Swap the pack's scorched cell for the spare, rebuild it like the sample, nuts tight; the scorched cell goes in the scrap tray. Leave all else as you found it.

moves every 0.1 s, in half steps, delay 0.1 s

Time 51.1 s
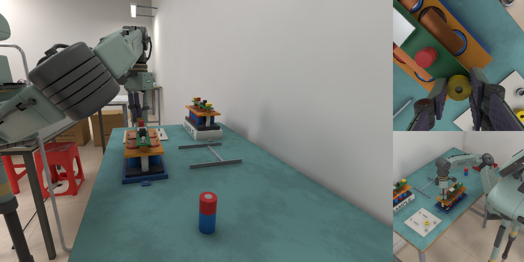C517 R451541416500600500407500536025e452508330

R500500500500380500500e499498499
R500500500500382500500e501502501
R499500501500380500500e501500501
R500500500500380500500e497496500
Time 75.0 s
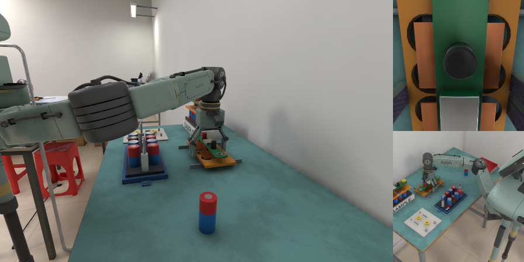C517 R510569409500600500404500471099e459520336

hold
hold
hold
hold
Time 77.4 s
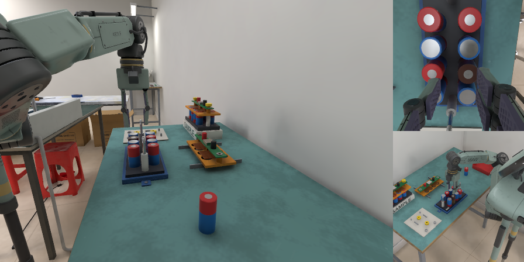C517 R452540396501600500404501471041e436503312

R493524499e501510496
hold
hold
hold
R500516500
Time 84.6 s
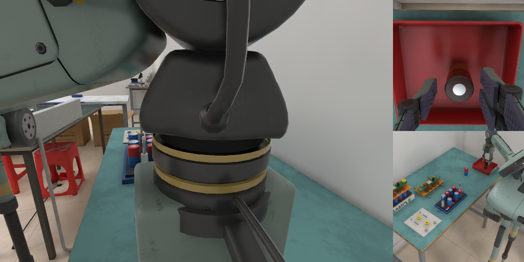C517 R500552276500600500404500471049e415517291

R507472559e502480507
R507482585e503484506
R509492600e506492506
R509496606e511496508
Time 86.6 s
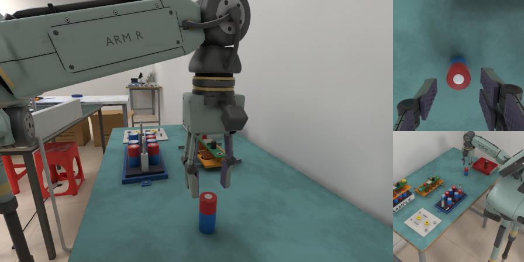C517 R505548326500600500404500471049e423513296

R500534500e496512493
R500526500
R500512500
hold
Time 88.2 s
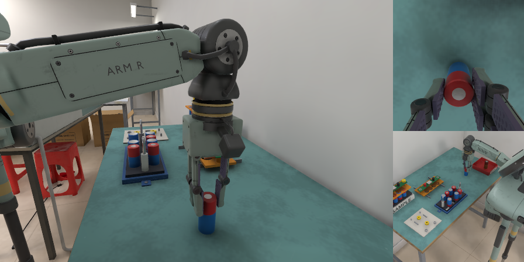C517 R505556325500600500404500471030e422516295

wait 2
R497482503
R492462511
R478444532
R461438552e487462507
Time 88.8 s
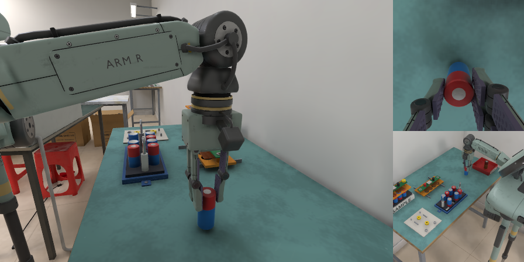C517 R504553326500600500404500471030e422515295

R448440566e483460506
R439446575e486464506
R438452579e487468507
R435452582e492466511
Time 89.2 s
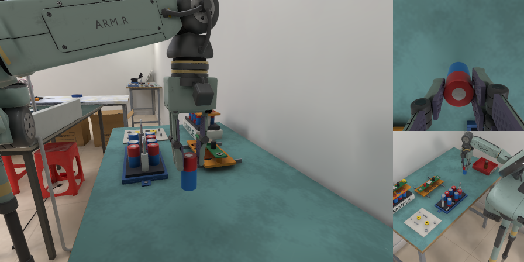C517 R494540339501600500404501471030e419507296

R435450582e495464514
R438450582e505474515
R435454585e513482518
R437462583e519486521
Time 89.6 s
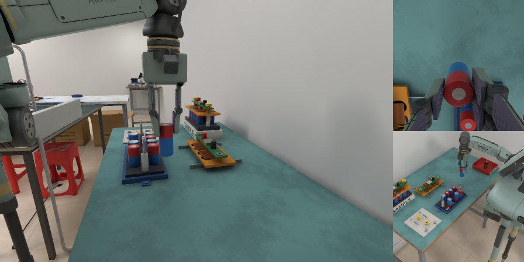C517 R481530357501600500404501471030e418500299

R434474586e520484522
R433490588e525488524
R433512588e532500522
R435526585e533502523
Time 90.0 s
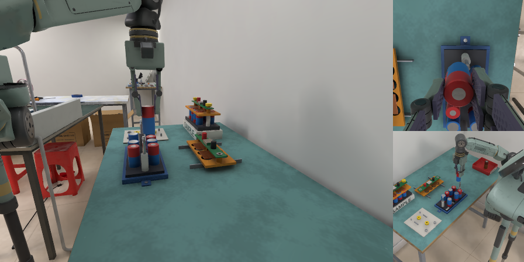C517 R467525375501600499404501471030e422497304

R441534576e526494525
R445534569e520488525
R459528555
R474518536e523504516
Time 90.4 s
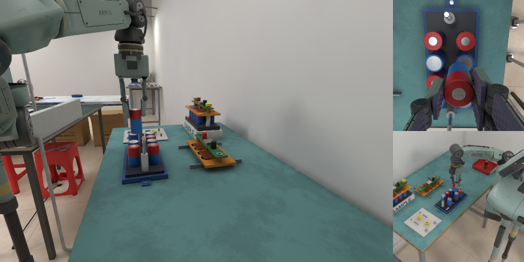C517 R454531391501600499404500471030e428496309

R486510517e519512510
R494504506
hold
hold
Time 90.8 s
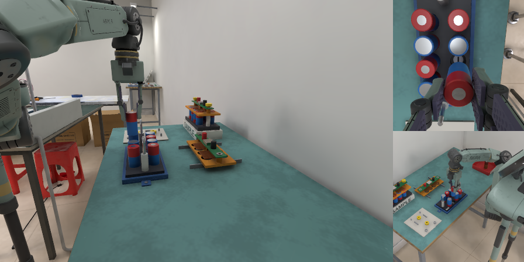C517 R450534396500600500404500471030e431497311

hold
R501518501
R501538501
R501554501
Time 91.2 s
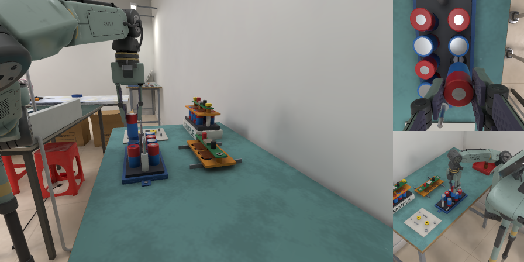C517 R450536396500600500404500471030e431497311

R500556500e504518490
R499550499e501514493
R500540500
R500524500
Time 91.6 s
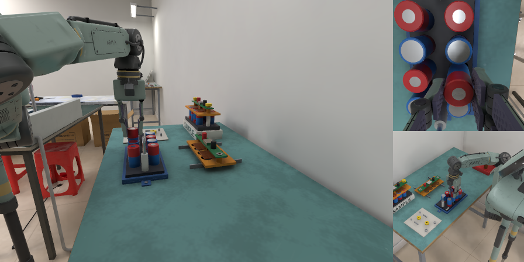C517 R450547396500600500404500471030e432501309

R500508500
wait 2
R500500500
R500504500
R500508500
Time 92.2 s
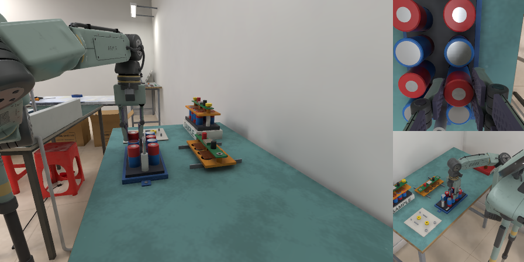C517 R450550396500600500404500471030e433503308

R500510500
R500510500
R500510500
R500510500
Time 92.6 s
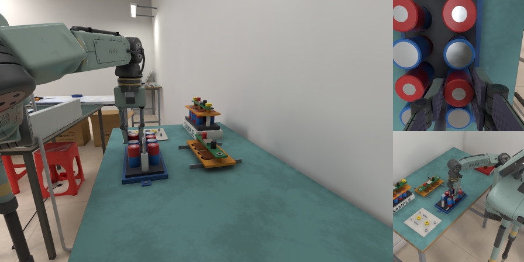C517 R450552396500600500404500471030e433504308

R500510500
R500506500
R500502500
hold
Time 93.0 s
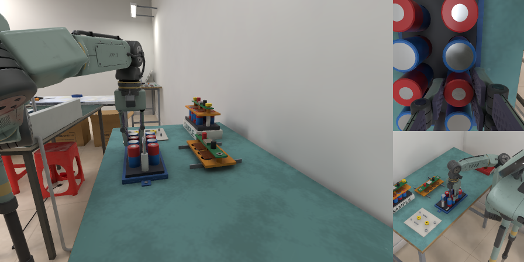C517 R450554396500600500404500471030e434505308

hold
R500502500500500500510
hold
hold
hold
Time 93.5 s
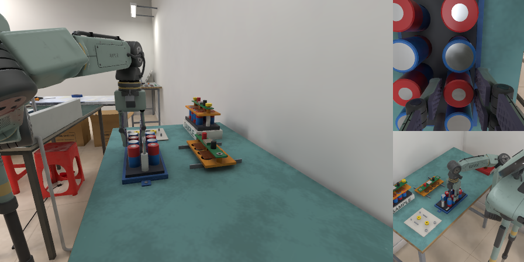C517 R450554396500600500404500471040e434505308

R500488500
R500470500e493482504
R500448500e490474507
R500432500e490470510
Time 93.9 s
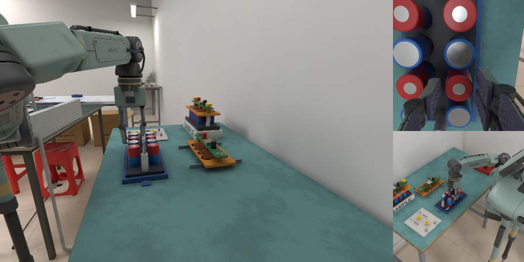C517 R450550396500600500404500471040e433504308

R507430501500500500540
R521444504500500500540
R547464512500500500540
R577480518500502500540e528490535
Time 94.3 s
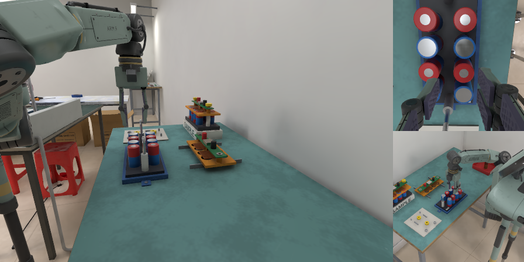C517 R454536397500600500404500471047e432499311

R597492521500500500540e535494542
R608498523499500499540e542500549
R611510523499500499540e545508551
R609520525500500497540e543514550
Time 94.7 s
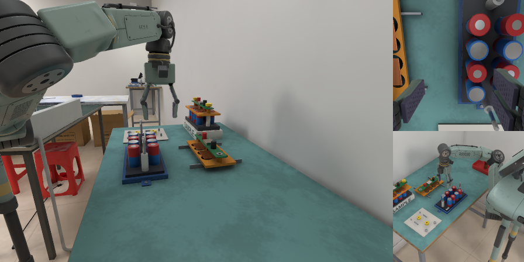C517 R474535401499600500404499471081e440498319

R611528523501500499533e545520551
R607536522e543524550
R601542522e541528550
R591544521e536528546
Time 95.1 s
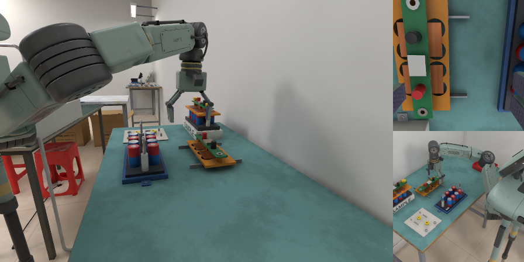C517 R497541406498600500404499471116e449502331

R572542517e528526538
R545538510
R526528505
R510512501
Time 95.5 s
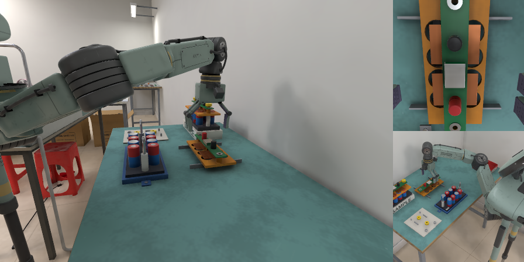C517 R510549409499600500404499471118e456507339

hold
hold
hold
hold
R500518500
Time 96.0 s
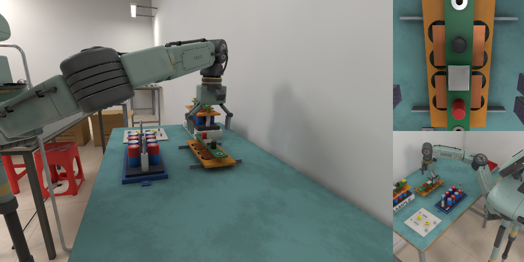C517 R510550409500600500404500471118e456508339

R500538500
R500554500e503520489
R500560500
R499558499
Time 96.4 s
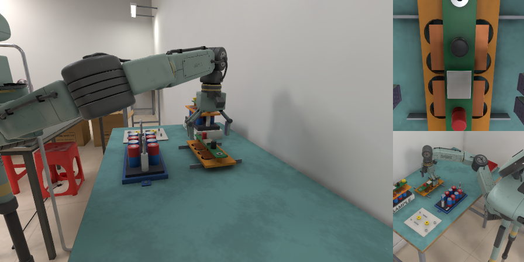C517 R510557409500600500404500471118e457511338

R500550500
R500536500
R500524500
R500512500
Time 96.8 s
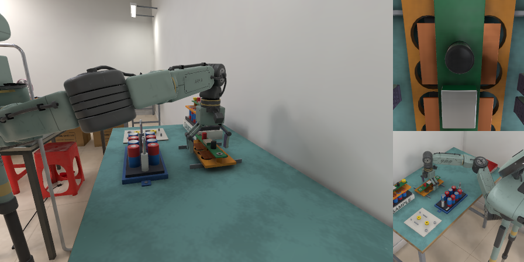C517 R510567409500600500404500471118e458516336

hold
hold
R500500500500500500475
hold
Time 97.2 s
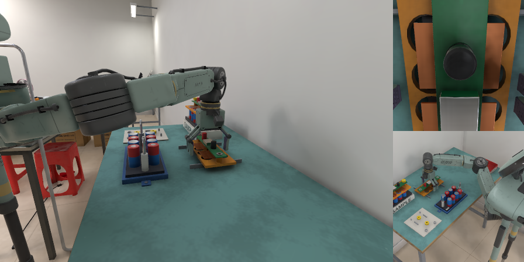C517 R510569409500600500404500471118e458517336

hold
hold
hold
hold
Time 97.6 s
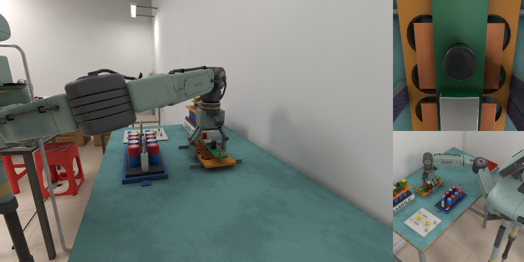C517 R510569409500600500404500471099e458517336

hold
R500500500500500500493
R500500500500500500504
hold
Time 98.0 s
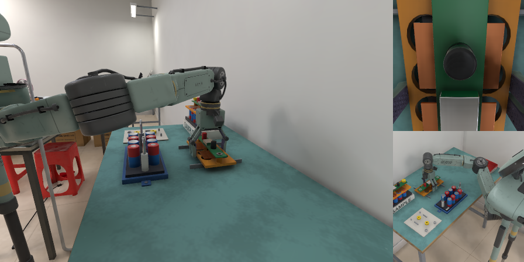C517 R510569409500600500404500471099e458517336

hold
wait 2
R496480499e496484499
R490460496e491472497
R474436492
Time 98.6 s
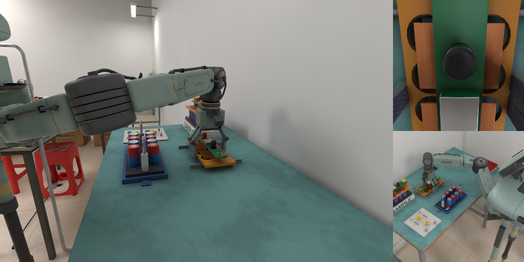C517 R510568409500600500404500471099e458516336

R457426487
R442424483
R430428480e465458467
R425432478e461456465
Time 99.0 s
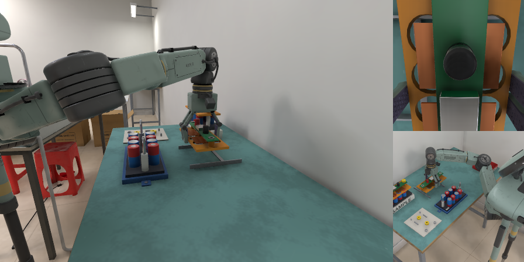C517 R502554406500600500404500471099e453509331

R420432476e460462464
R416442475e460470461
R412456474e458476460
R405472472e457484456
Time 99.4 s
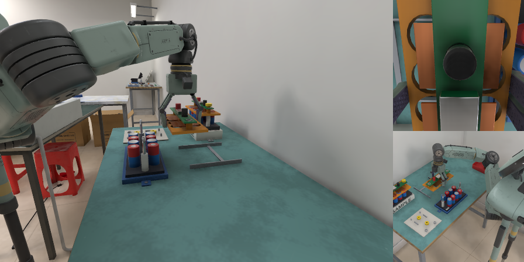C517 R485541401501600500404501471099e445501323

R403486471e457492453
R412498474e461498457
R423508476e467504463
R449518484e478508474
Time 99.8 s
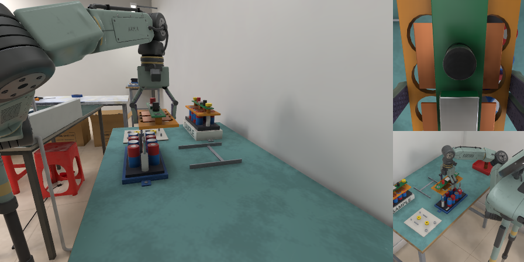C517 R466537396501600500404501471099e435499313

R473524493
R489518497
hold
hold
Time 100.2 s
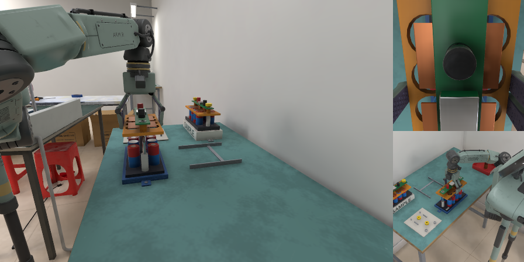C517 R458541394500600500404500471099e432501309

hold
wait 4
R500500500
R500504500
R500508500
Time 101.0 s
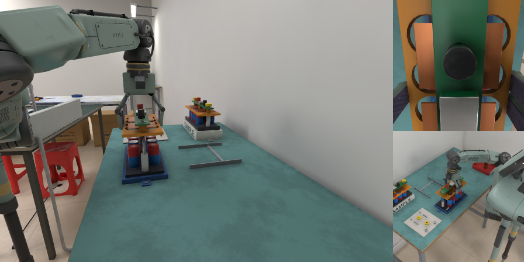C517 R458541393500600500404500471099e432501309

R500510500
R500510500
R500508500
R500508500
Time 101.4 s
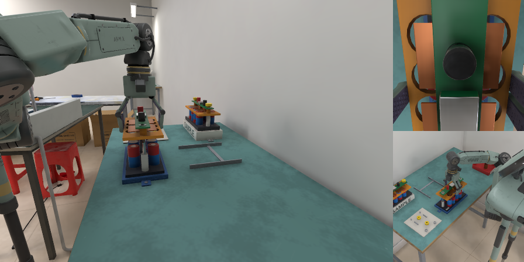C517 R458544393500600500404500471099e433502309

R500510500
R500510500
R500506500
R500502500
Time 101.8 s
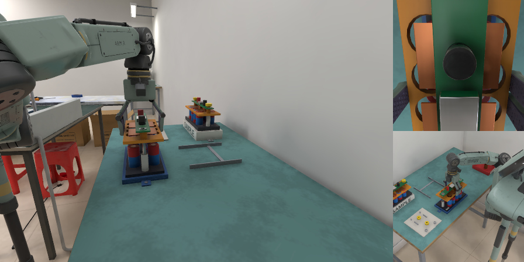C517 R458546393500600500404500471099e433503308

R500500500
R500500500
hold
R497500500
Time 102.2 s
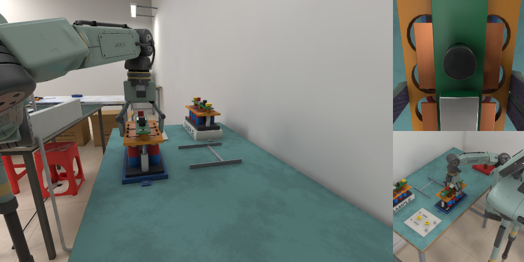C517 R458547393500600500404500471099e433504308

hold
hold
R500500500
R500506500
R500508500
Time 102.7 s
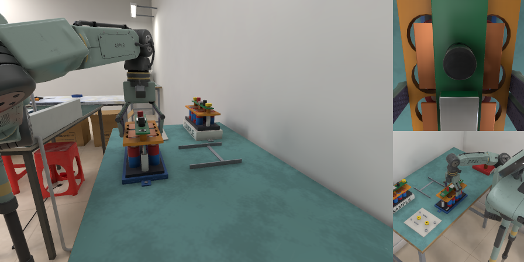C517 R458547393500600500404500471099e433504308

R500506500e497496500
hold
R500500500
hold
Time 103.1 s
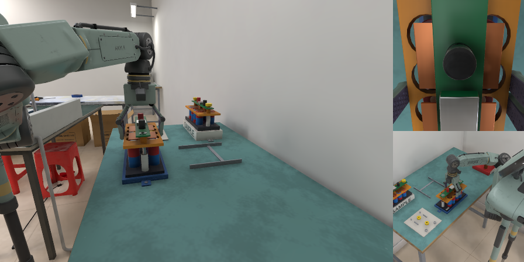C517 R458549393500600500404500471099e433504308

hold
R501500501
R500504500
R500508500
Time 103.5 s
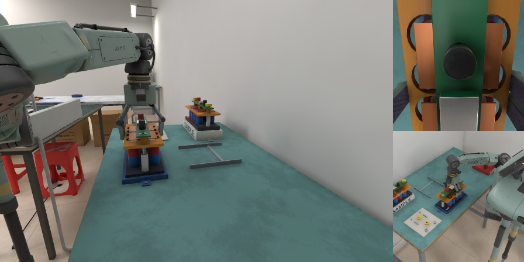C517 R458549394500600500404500471099e433504308

R500510500
R500508500
R500508500
R500506500
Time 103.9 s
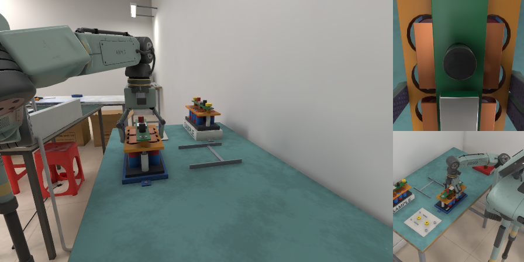C517 R458552394500600500404500471099e433505308

hold
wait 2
R499498499
R499502499
R500504500
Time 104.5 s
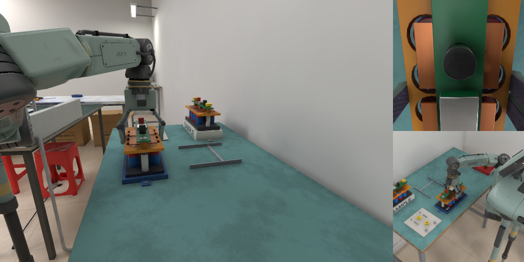C517 R458552393500600500404500471099e434506308

R500506500
R500506500
R500508500
R500506500
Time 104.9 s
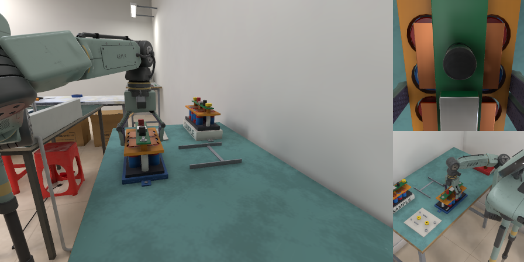C517 R458554393500600500404500471099e434507307

hold
hold
R500502500500500500517
hold
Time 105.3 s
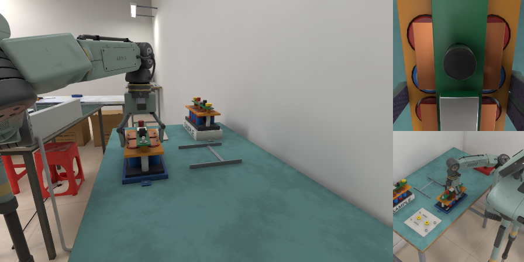C517 R458555393500600500404500471099e434507307

hold
hold
hold
hold
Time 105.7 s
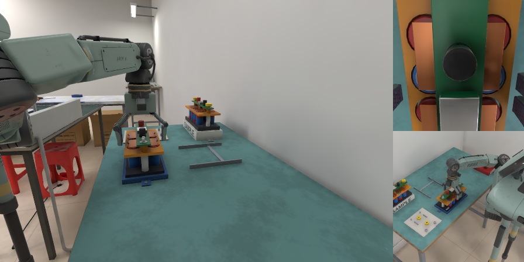C517 R458555393500600500404500471116e434507307

R500496500
R500478500
R500456500e492476506
R500432500e490466510
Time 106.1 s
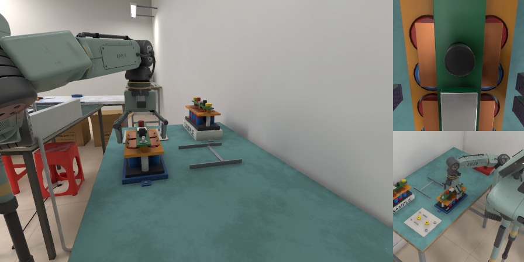C517 R458552393500600500404500471116e434507307

R500418500e492464514
R499426510e498464520
R496446524500500500460
R495464554499500499460
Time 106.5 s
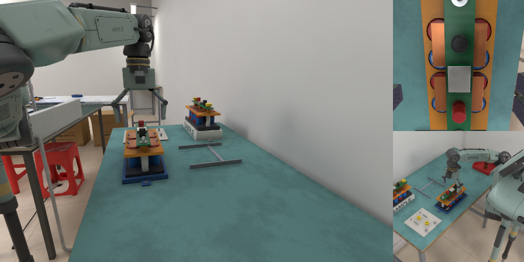C517 R458537395500600500404500471116e432499310

R495480584499500499460e555488572
R491492605500500500460e574504590
R490498612501500501460e574510602
R487500618500500500460
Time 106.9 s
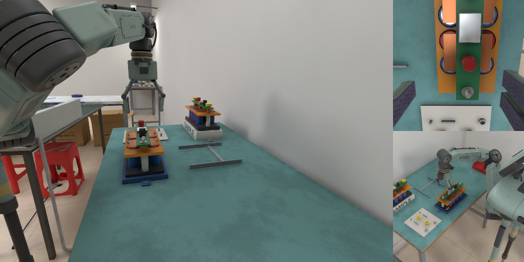C517 R457533413500600500404500471090e442496324

R488506619500500500460e550502612
R490516618501500499464e548514612
R491532611
R492554598
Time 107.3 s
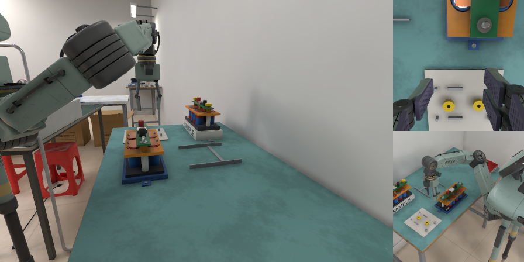C517 R454535438500600499404499471053e454497348

R492572589
R493580579e518524565
R494574569e512522556
R495556551
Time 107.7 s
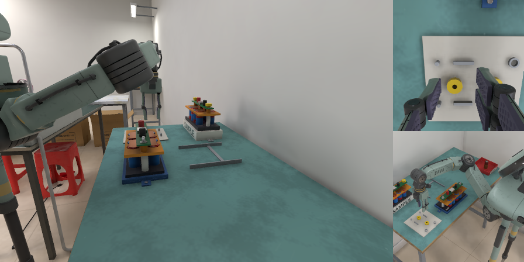C517 R452549456500600499404500471040e459501366

R498540534
R500520517
hold
hold
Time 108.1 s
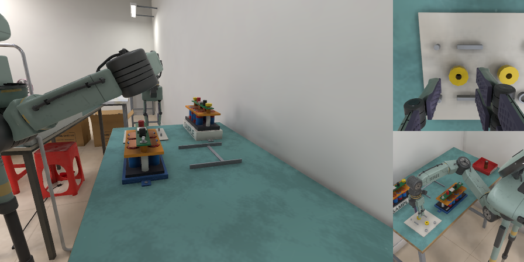C517 R452556462500600500404500471040e460505373

hold
R500516500
R500530500
R500540500
